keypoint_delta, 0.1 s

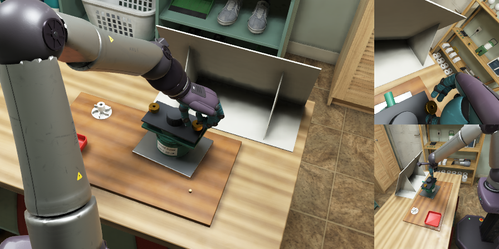R 76 805 754, 0 100 1, 99 0 13, 32, tips 15 23 125, 24 70 125, 6 70 125, -10 40 66, -21 39 59. Base. Camera 1836, 4 73 68, 100 -6 0

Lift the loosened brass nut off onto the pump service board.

R497501502504499534497499461t500500500m500500500r500500500l500500500 B500500500
